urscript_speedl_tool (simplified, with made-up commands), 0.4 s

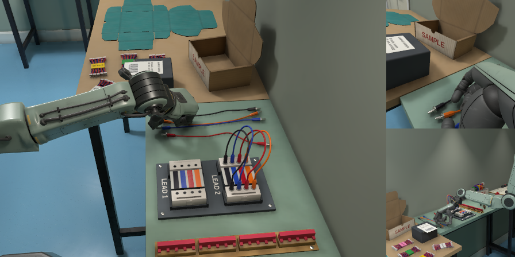R -65 622 791, -26 91 32, 78 0 63, 18, tips 22 30 129, 23 83 130, 8 52 89, -13 48 80. Base. Camera 633, 0 64 77, 100 -1 0

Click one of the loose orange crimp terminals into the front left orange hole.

speedl(in_tool([-0.006, 0.000, 0.022, -0.01, 0.00, 0.02]), a=5)
rq_move(213)
set_thumb([0.000, 0.000, 0.000])
set_index([0.000, 0.000, 0.000])
set_middle([0.000, 0.000, 0.000])
set_ring([0.000, 0.000, 0.000])
set_base([0.000, 0.000, 0.000])
